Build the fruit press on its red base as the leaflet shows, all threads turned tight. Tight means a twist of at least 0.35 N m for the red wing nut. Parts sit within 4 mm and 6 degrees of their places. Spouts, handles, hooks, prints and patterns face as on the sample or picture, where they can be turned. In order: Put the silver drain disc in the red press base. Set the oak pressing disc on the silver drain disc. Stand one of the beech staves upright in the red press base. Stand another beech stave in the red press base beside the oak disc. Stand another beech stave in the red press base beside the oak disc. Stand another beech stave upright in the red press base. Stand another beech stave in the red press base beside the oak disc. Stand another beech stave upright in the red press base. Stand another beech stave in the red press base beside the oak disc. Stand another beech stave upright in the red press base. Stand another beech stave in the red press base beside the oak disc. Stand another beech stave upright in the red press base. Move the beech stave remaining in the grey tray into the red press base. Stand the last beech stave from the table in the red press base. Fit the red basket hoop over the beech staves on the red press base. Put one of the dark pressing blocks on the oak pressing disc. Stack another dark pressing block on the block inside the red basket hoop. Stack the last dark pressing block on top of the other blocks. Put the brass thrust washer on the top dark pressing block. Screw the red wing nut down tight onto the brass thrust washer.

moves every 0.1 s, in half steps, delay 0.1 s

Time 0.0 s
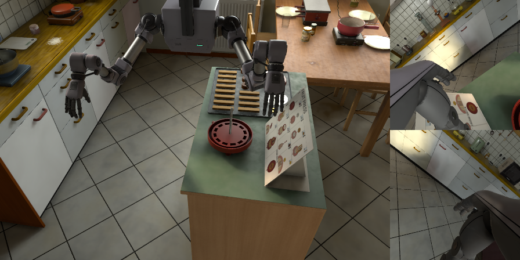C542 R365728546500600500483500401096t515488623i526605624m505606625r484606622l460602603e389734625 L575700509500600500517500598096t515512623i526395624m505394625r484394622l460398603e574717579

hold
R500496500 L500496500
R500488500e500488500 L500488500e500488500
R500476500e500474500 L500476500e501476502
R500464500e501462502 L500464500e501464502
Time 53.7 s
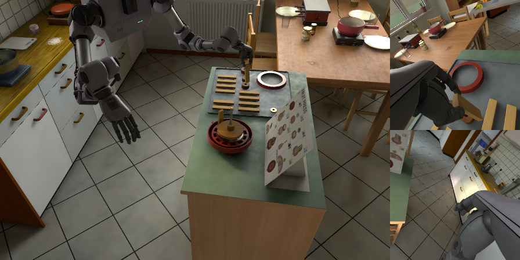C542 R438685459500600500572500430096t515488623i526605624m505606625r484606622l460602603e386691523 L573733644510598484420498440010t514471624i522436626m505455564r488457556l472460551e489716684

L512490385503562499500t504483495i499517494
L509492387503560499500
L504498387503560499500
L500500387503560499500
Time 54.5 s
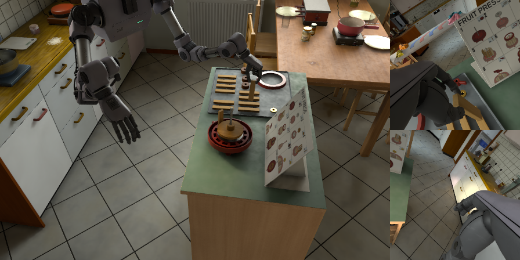C542 R438685459500600500572500430096t515488623i526605624m505606625r484606622l460602603e386691523 L575730595497599486403500525010t514471624i522436626m505455563r488457555l472460551e490714650

L479510389501560498500
L477512390501560498500
L473514389501560498500
L471516390501560498500
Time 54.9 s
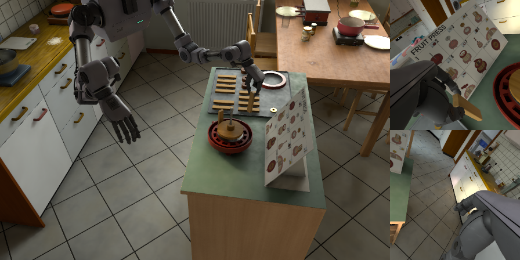C542 R438685459500600500572500430096t515488623i526605624m505606625r484606622l460602603e386691523 L571732571493599490424501564010t514471624i522436626m505455563r488457555l472460551e492707636

L467518393501560498500
L466518401499556497500
L472518423498544499500
L478518443500534500500
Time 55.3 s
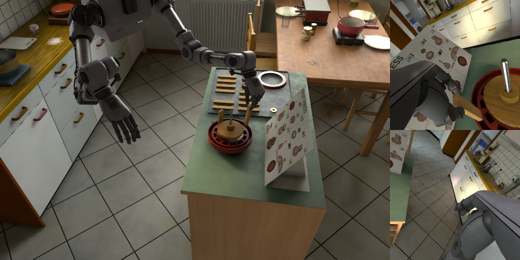C542 R439685459500600500572500430096t515488623i526605624m505606625r484606622l460602603e386691523 L564735548492599494458502591010t514471624i522436626m505455563r488457555l472460551e496696622

L488510473500518500500
L495504491
Lt504485496i499515495
Lt504490498i499510497
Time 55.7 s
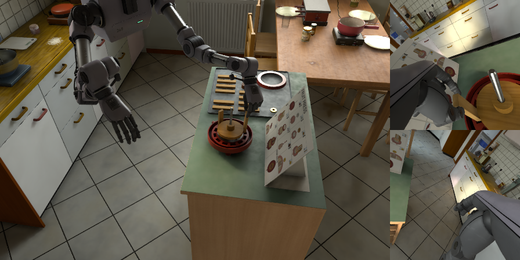C542 R438685459500600500572500430096t515488623i526605624m505606625r484606622l460602603e386691523 L561737541491600495473502596010t514471624i522436626m505455563r488457555l472460551e498689617

L501500503500498500500t503492498i499509497r500500501
L500504500502494494500m500500501
L498506499504490491500
L496506498503492493500r500500501l500501501
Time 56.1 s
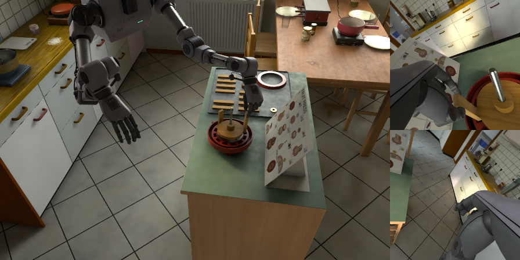C542 R439685459500600500572500430096t515488623i526605624m505606625r484606622l460602603e386691523 L561737541493600496471502596011t515472625i522436626m505455563r488457556l472460551e497690617

L498502499
hold
hold
L500500500
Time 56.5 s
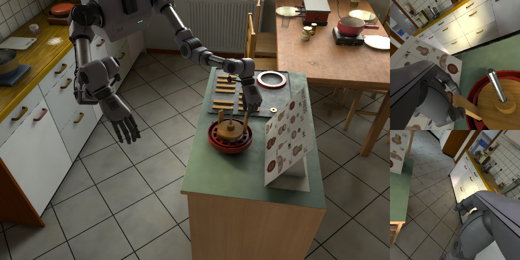C542 R438685459500600500572500430096t515488623i526605624m505606625r484606622l460602603e386691523 L561738541496600497467502595011t515472625i522436626m505455564r488457557l472460552e495691617

L499500497502502494500
L499500497504506491500
L497506497503504493500
L501510498502502496500
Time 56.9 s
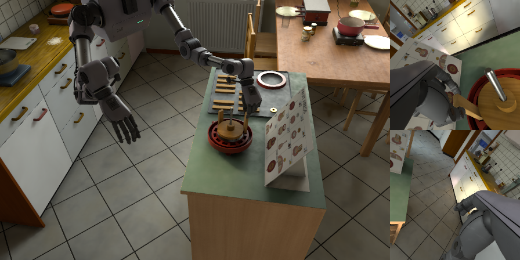C542 R438685459500600500572500430096t515488623i526605624m505606625r484606622l460602603e386691523 L561738540500600499470501595011t515472625i522436626m505455564r488457557l472461552e494691616

L498512499
L500510500
L500510500
L500510500
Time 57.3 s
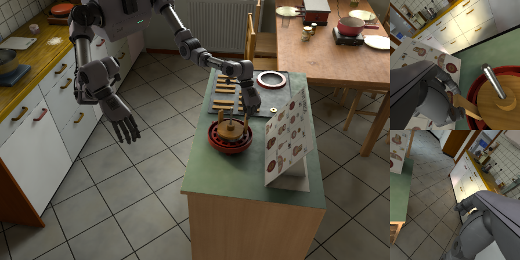C542 R438685459500600500572500430096t515488623i526605624m505606625r484606622l460602603e386691523 L561741540501600499470501595011t515472625i522436626m505455564r488457557l472461552e494691616

L500510500
L500512500
L500512500
L500510500
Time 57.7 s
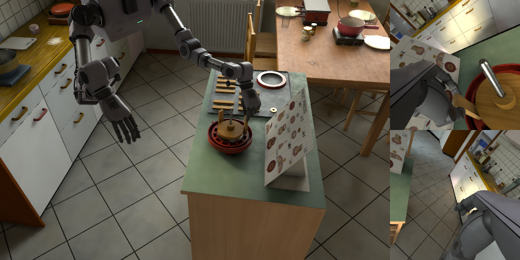C542 R438685459500600500572500430096t515488623i526605624m505606625r484606622l460602603e386691523 L561743540501600499470501595011t515472625i522436626m505455564r488457557l472461552e494691616

L500506500
hold
hold
L500502500t501493499i500506499
Lt500498500i500502500
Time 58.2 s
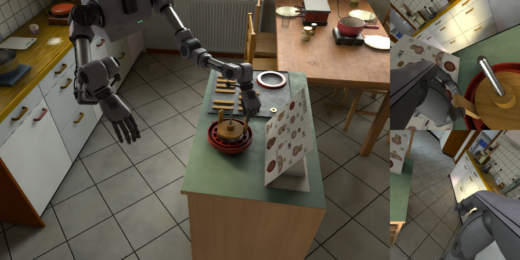C542 R438685459500600500572500430096t515488623i526605624m505606625r484606622l460602603e386691523 L561744540501600499470501595011t515472625i522436626m505455564r488457557l472461552e494691616

L500502500t500501500i500499500
hold
Lt500501500
L500496500i500499500
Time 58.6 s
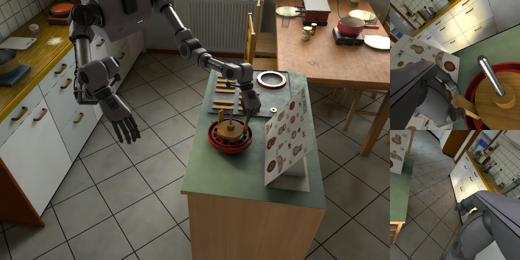C542 R438685459500600500572500430096t515488623i526605624m505606625r484606622l460602603e386691523 L561744540501600499470501595013t515473625i522435626m505455564r488457557l472461552e494691616

L500478500t500503500i500497500
L501460507t501505500i501494500m500501503r500501503l500501502
L507462540i500496500m500501506r500501505l500501504
L512478579t500502500m500500506r500502506l500501505
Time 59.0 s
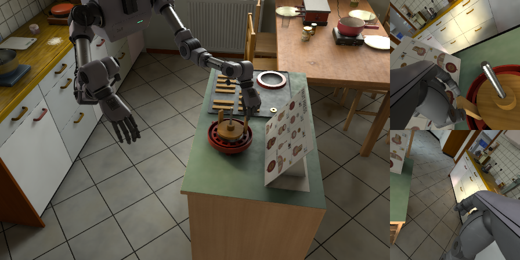C542 R438685459500600500572500430096t515488623i526605624m505606625r484606622l460602603e386691523 L561740541501600499470501595017t515476625i522432626m505455564r488458558l472461552e494692616

L517498609m500500506r500501505l500501505
L519510619m500500505r500501504
L520518623
L518522623l500500501
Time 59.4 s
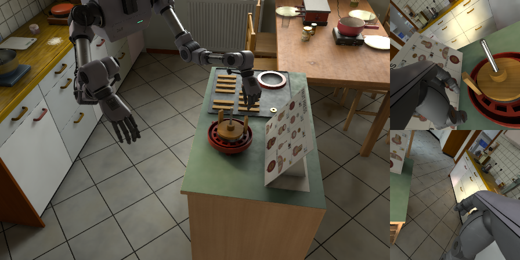C542 R438685459500600500572500430096t515488623i526605624m505606625r484606622l460602603e386691523 L564738561502600499470502595020t515478625i523430626m505456572r489459564l473462558e494703631

L519526625
L520526623
L520528623
L518528621
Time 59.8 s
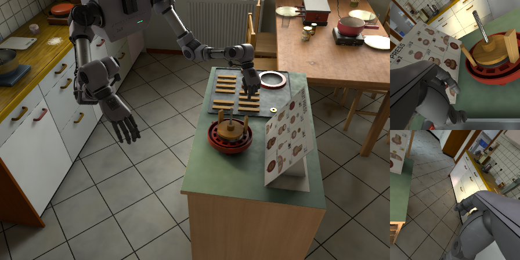C542 R438685459500600500572500430096t515488623i526605624m505606625r484606622l460602603e386691523 L568743587502600499470501595020t515478625i523430626m505456574r489460565l473462559e496712654

L518530621
L518530621
L518532623
L518534621
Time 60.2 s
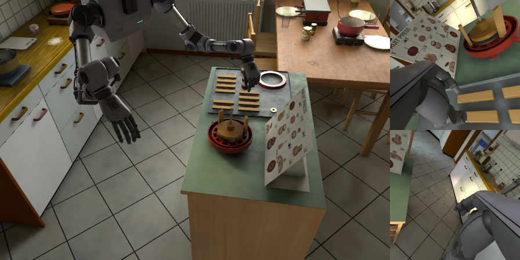C542 R438685459500600500572500430096t515488623i526605624m505606625r484606622l460602603e386691523 L572749613501600499470501595020t515478625i523430626m505456574r489460565l473462559e499711681

L518536621
L517536620
L515538619
L514536610
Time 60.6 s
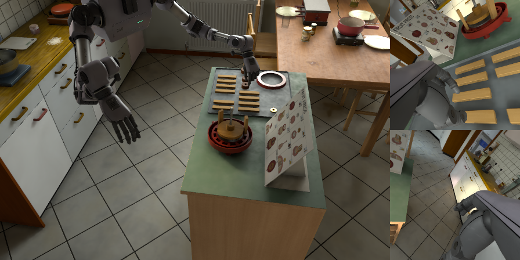C542 R438685459500600500572500430096t515488623i526605624m505606625r484606622l460602603e386691523 L575757638501600499470501595020t515478625i523430626m505456574r489460565l473462559e501702705

L511526587
L509516567
L505508535
hold
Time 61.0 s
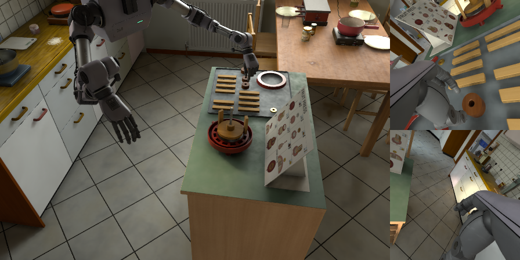C542 R438685459500600500572500430096t515488623i526605624m505606625r484606622l460602603e386691523 L578762658501600499470502595020t515478625i523430626m505456574r489460565l473462559e502693717

hold
L500500500
hold
B501495501
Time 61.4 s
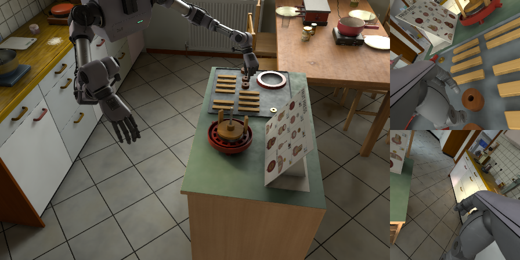C542 R438685459500600500572500430096t515488623i526605624m505606625r484606622l460602603e386691523 L578763659501600499470501595020t515478625i523430626m505456574r489460565l473462559e502692717

B504485503
B507473505
B510463506
B512454508
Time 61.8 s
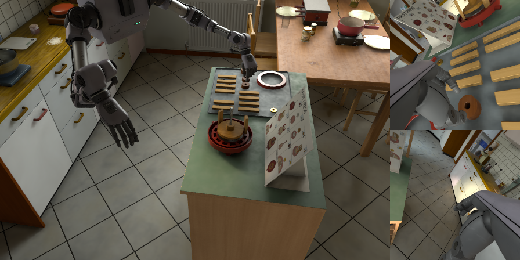C542 R437685452500600500572500431096t515488623i526605624m505606625r484606622l460602603e384691518 L574762654501600499469501595020t515478625i523430626m505456574r489460565l473462559e499692713

L499500497 B514447510
B516441511
B517436511
B518435512
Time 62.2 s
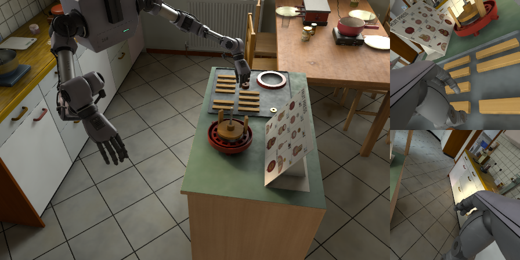C542 R430685432500600500574500433096t515488623i526605624m505606625r484606622l460602603e376691498 L562763638501600499466501594020t515478625i523430626m505456574r489460565l473462559e486692696

B518434512
B517437512
B516441511
B515446510
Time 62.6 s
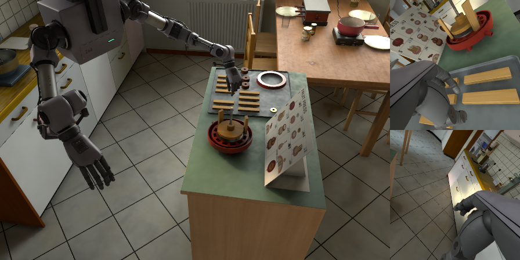C542 R424685408500600500577500436096t515488623i526605624m505606625r484606622l460602603e367691471 L548763618501600499463501593020t515478625i523430626m505456574r489460565l473462559e470692673

B513453508
B510462507
B507472505
B504483503
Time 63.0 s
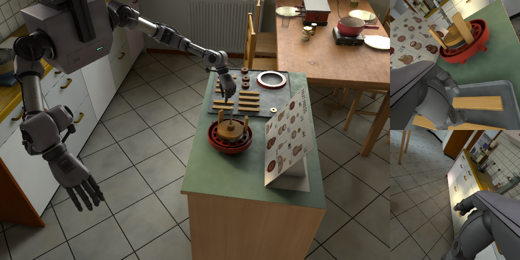C542 R420685391500600500578500438096t515488623i526605624m505606625r484606622l460602603e361691452 L539763604501600499461501592020t515478625i523430626m505456574r489460565l473462559e459692656

hold
hold
L500500504501502498500 B500500500
L492504511500512496500
